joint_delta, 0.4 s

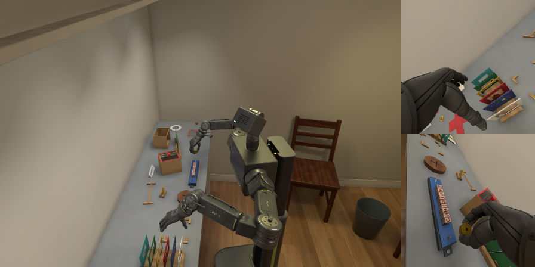R joints 105 127 -110 114 104 -58 -45, 282 -501 972, 1 0 -100, 90 44 1, 20, tips 12 22 104, 20 54 105, 6 56 105, -8 37 47, -18 35 42. L joints -49 105 60 121 83 -63 36, 481 290 1129, 0 0 -100, -98 20 0, 81, tips 13 10 103, 18 -89 104, 3 -90 105, -11 -90 102, -24 -88 86. Torso joints 763. Base. Camera 480 1131 2079, -12 -85 -50, -99 15 -2

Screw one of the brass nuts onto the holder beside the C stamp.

R525481391447514548395485t501510497i499495499m499494498r500500500l500500500 L500499500500500500500500 B500500500
